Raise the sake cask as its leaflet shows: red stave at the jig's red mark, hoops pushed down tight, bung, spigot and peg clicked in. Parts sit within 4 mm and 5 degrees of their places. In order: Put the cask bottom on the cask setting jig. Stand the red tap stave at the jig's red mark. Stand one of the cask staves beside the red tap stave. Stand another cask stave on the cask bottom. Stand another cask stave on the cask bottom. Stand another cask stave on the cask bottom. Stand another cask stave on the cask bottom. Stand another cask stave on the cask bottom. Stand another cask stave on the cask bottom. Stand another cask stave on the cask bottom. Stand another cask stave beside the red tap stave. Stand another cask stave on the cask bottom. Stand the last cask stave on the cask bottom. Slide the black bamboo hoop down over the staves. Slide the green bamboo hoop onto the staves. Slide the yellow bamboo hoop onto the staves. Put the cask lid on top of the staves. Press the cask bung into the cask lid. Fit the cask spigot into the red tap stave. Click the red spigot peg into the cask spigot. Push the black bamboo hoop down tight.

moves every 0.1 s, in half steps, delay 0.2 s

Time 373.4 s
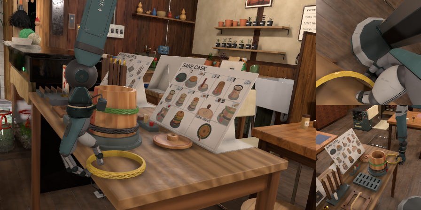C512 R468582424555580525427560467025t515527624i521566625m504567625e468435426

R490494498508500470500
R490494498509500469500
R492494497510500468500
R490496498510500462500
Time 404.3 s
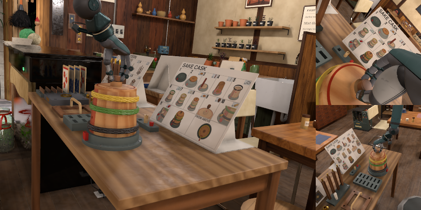C512 R472531483503600502575496566017t514528624i521561625m503559625e439393449

hold
Rt501512497i500493498m501496499
Rt500499500i500499500m500499500
Rt500498500i500502500m500502500
Rt500496500i500504500m500505500
R499510499t500491500i500512500m500514500
Rt500486500i499518501m500517501
Rt501486500i499520501m501521501
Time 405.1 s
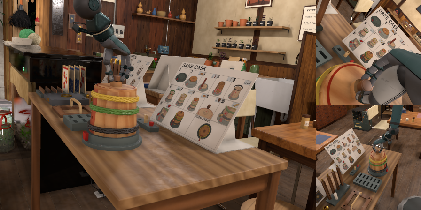C512 R472531483503600502575496566020t515526624i521562624m504560624e439393449

Rt501496500i500509500m501511500
Rt500502500i500499500m500502500
Rt500504500m500497500
hold
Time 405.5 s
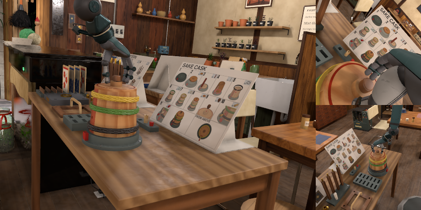C512 R472532483503600502575497566054t515512624i521581625m504581625e440393449

Rm500498500
R500494500
R499484499
R499474499
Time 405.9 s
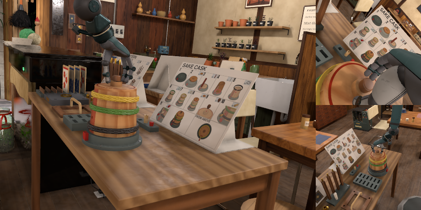C512 R472532483503600502575497566047t515516624i521577625m504578625e440393449

R499468499
R499470499
R499474499
R500480500
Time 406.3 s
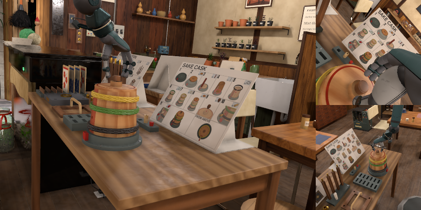C512 R472527482503600502575497566046t515516624i521577625m504577625e437389447

hold
hold
R500500500
hold
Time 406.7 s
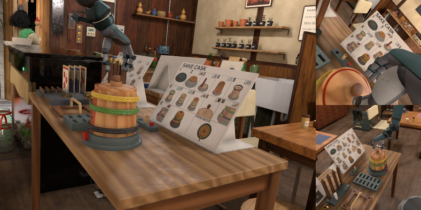C512 R472523482503600502575497566046t515516624i521577625m504577625e435385445

Rt500504500i500495500m500496500
hold
Rt500504500i500495500m500496500
Rt500504500i500496500m500496500
Rt500504500i500496500m500496500
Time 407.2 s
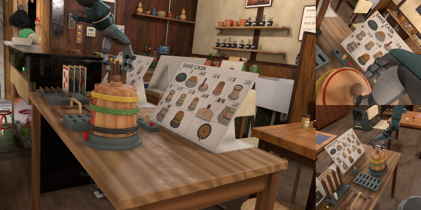C512 R472523482503600502575497566040t515519624i521574625m504574625e435385445

Rt500504500i500496500m500496500
Rt500504500i500496500m500496500
Rt500504500i500496500m500496500
Rt500504500i500496500m500496500
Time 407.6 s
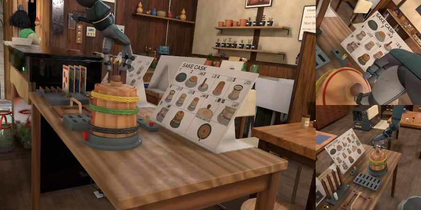C512 R472523482503600502575497566031t515523624i521569625m504570625e435385445

Rt500504500i500496500m500496500
Rt500504500i500496500m500496500
Rt500504500i500495500m500496500
Rt499504500i500495500m500496500
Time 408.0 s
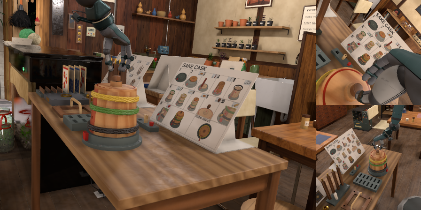C512 R472523482503600502575497566021t516528624i521563625m504564625e435385446

Rt499504500i500495500m500496500
Rt500504500i500495500m500496500
Rt500504500i500495500m500496500
Rt500504500i500495500m500496500
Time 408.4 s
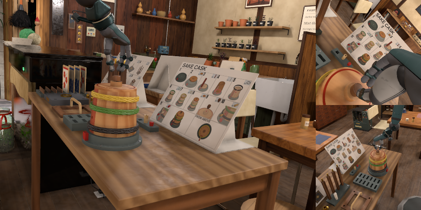C512 R472523482503600502575497566012t515532624i521558625m504560625e435385445

Rt500505500i500495500m500496500
Rt500505500m500496500
Rt500505500m500496500
Rt500505500m500496500
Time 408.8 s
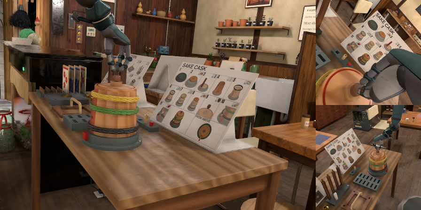C512 R472523482503600502575497566002t515537624i521553626m504555625e435385446

Rt501510497i500492497m500497499
Rt503524489i499483492m500493496
Rt502517492i499487494m500495497
Rt502509497i500493497m500498499
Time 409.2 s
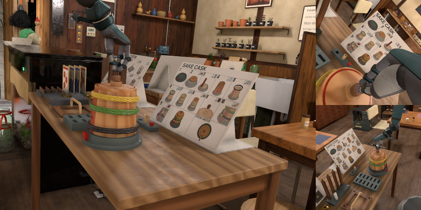C512 R472523482503600502575497566000t515541625i521551626m504551625e435385446

R500506500t501500499i502498499m500501501
R500516500
R500522500
R500522500
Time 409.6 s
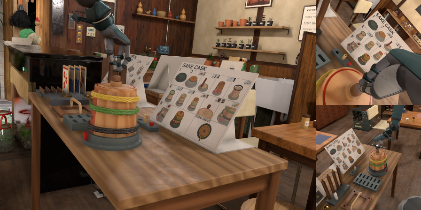C512 R472524482503600502575497566000t514542624i522551625m504550624e436387446

R500518500
R500522497t502517494i498489496m501496498
R500524497t505531484i497479489m501491495
Rt507539477i497473485m501488493
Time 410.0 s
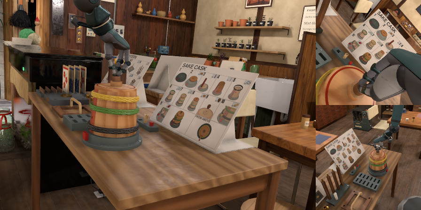C512 R472526483503600502575496566000t514541623i522551625m504550624e437389447

R501516499t507538477i497474484
R503500500i497474485
R501484499
R500470497500500500500
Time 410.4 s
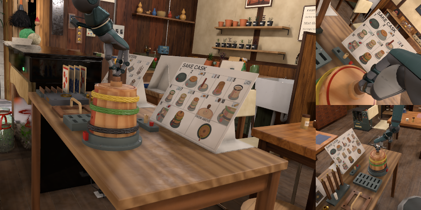C512 R471527482503600503575496566000t513546622i521548624m505548624e437389448

R500470497t507534479
hold
R501498501
Rt507530482i497477487m500490494
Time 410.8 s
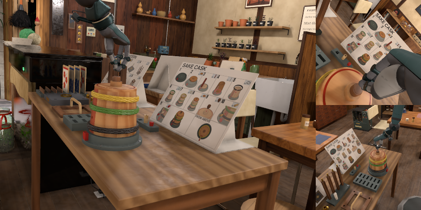C512 R472522482503600502575496566000t513547622i521548625m505549624e435385445

Ri497478487
Rt506529483i497479488m499491495
Rt504524486i498481490m497493496
R500490500t503519488i499485492m498495497
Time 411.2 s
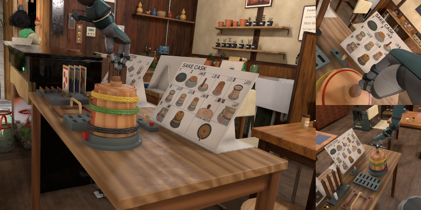C512 R472522482503600502575497566000t515547622i522549625m507549624e435385445

R500474500t502500496i501502499m500507500
R510470513t502480501i503519503m499519503
R526480536500498500500t503473502i505521503m499518502
R541506560500496500500i503520502m500516502
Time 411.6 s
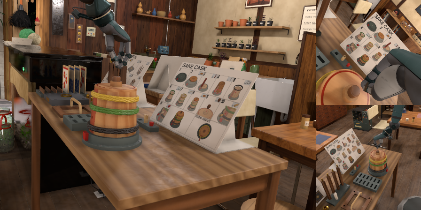C512 R472519482503600502575497566000t510546621i517551625m503551624e433383444

R548544573500496500500t500487502m501508500
R548568579501494499500t500496501i500503499
R545576581501494499500t501500501m501501499
R540578581501494499500i499499499
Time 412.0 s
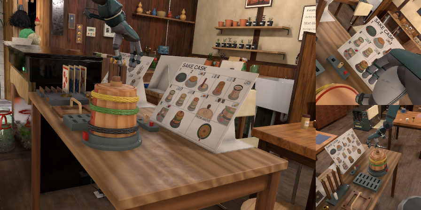C512 R480521494502600502574497567036t513521623i523572627m502571627e435388448

R537578584503494497500t501501500m501499499
R537578584503494497500
R538578583501494499500t501501501
R536578574t501502501i499499500m500499500
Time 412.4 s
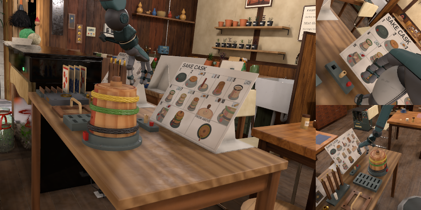C512 R490540514503600503570496571036t514521624i522572626m504572626e443413461

R529576558501498499500
R521568539501498499500
R511552520
R504530507
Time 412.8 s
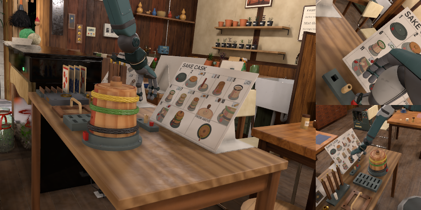C512 R497554527502600502568497573034t515523624i521571626m504571625e444431465

R500512503
hold
R500500500
hold
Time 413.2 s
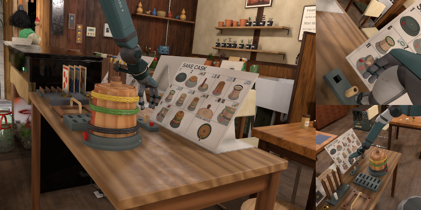C512 R498562530502600503568496574033t515523624i521571626m504571625e444440466

R500506500
R500516500
R501530501
R501542501
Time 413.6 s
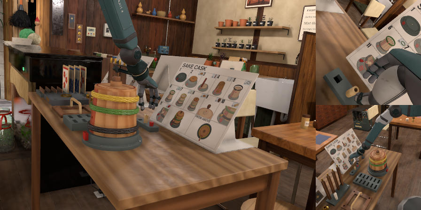C512 R498563530503600503568496574033t515523624i521571626m504571625e444441466

R501542501
R500534500501500499500
R499520499
hold
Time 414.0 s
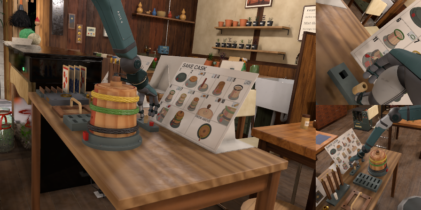C512 R498572531503600503568496574033t515523624i521571626m504571625e444451466

R500502500
hold
hold
Rt500505500i500493500m500495500
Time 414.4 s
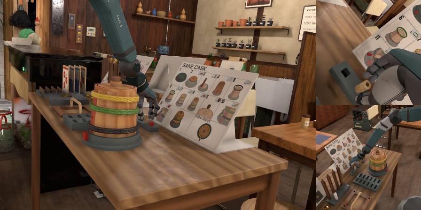C512 R498573531503600503568495574033t515523624i521571626m504571625e444452465

hold
Rt500505500i500493500m500495500
Rt500505500i500493500m500495500
Rt500505500i500493500m500495500
Rt500504500i500492499m500495500
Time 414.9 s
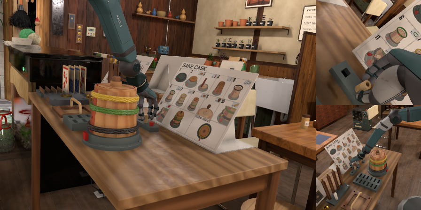C512 R498573531503600503568495574023t515528624i521564626m504566625e444452465

Rt500505500i500492499m500494500
Rt500500499i500498499m500495500
Rt500500499m500494499
Rm500494499
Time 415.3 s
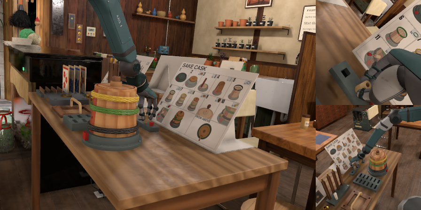C512 R498573531503600504568495574013t515531625i521558626m504560626e444452465

Rm500495500
Rt500502500m500501500
Rt501507499i500496499m500501500
Rt501511497i500494498m500499498
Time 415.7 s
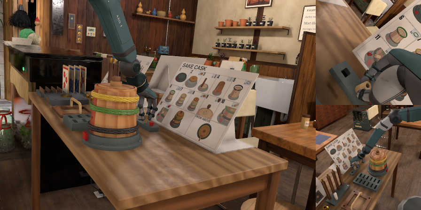C512 R498573531503600503568495574011t515529624i521557625m504554625e444452465

hold
Rt500507498m501497498
Ri499494498m501497499
hold
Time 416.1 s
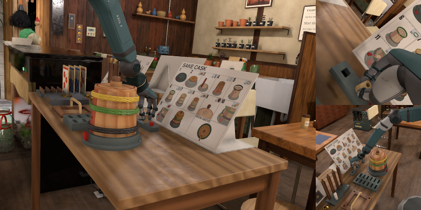C512 R498573531503600503568495574009t515532624i522557625m504555625e444452465

hold
R500488500
R500476500
R497466500499498499500
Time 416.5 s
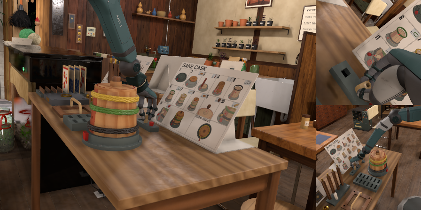C512 R498573530503600503568495574009t515531624i521557625m504555625e444451466

R490460496497492497500
R468458490490478487500
R444460482485462479500
R427472476481450471500
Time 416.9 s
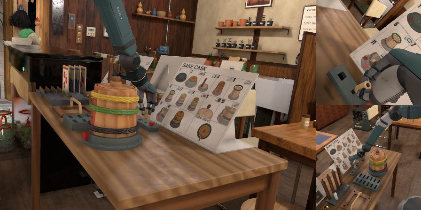C512 R497567530505600503566495575009t515531624i521557625m504554625e444444466

R417486472479444467500t501509498i499493498
R413498468478442466500t501510498m500497499
R413502462478442466500i500492498
R414504458479444464500t501511497i500492497
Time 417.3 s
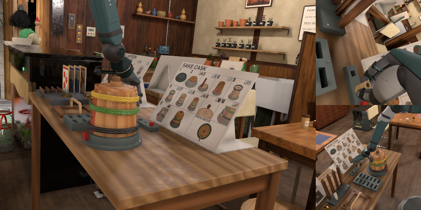C512 R484560525526596495535496594009t515531624i521557625m504554625e439430469

R413506453481444463500
R416506451482444462500
R419508445482444459500
R423508438482446459500
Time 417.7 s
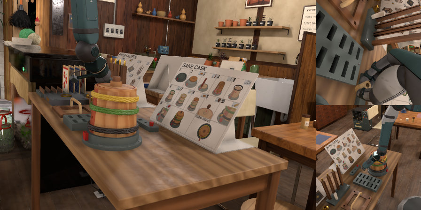C512 R466560516553584498493507599009t515532624i522556625m504554625e433426473

R428508431484448457500
R438508424484448454500
R446508419484450452500
R458510413484452449500
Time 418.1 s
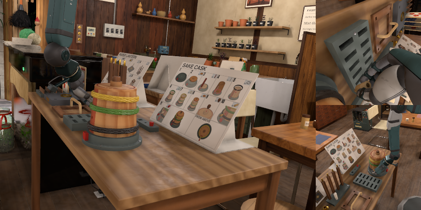C512 R450561504575564515459527587009t515532624i522556625m504554625e427428477

R468512406482456447500
R480512402481460446500
R492512402480466442500
R504514407480472445500
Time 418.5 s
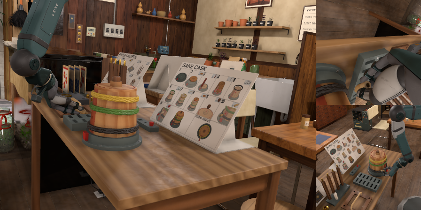C512 R440562486585537538447556564009t515532624i522556625m504554625e426441479

R515512421480480450500
R525508451484490463500
R527504476489496477500
R520502492t501509498i499494498
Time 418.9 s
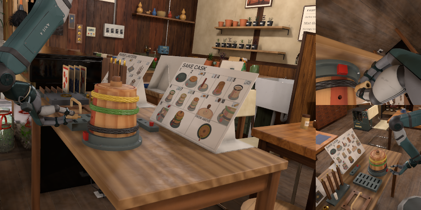C512 R439563467584510553463583543009t515532624i522556625m504554625e433459473

Rt501507498i499495498
R503500500500502500500
R501500499
R503500500501500499500
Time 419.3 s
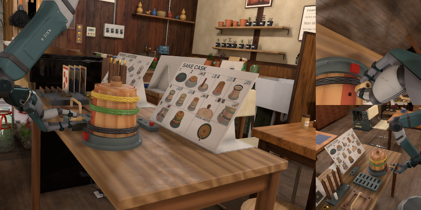C512 R443564464584504554471588538009t515532624i521557625m504554625e437461469

R510500507501500496500
R520502514503500494500
R522504517503502494500
R521502513501502496500
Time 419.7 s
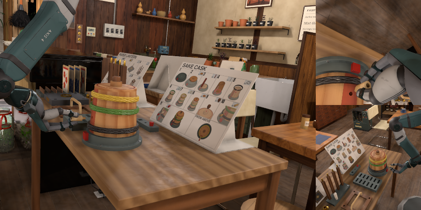C512 R444564465584503554473588538009t515531624i521557625m504554625e437462469

R515500510499500496500
R513500507
R508500506
hold
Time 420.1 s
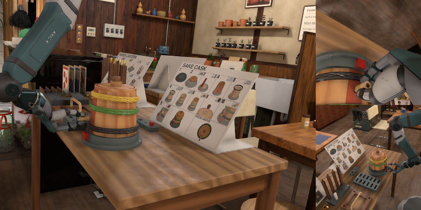C512 R448564468585499553476589539009t515531624i521557625m504554625e438461468

hold
hold
R504500501t500509498i499494498
R507500504500502500500
R510500504
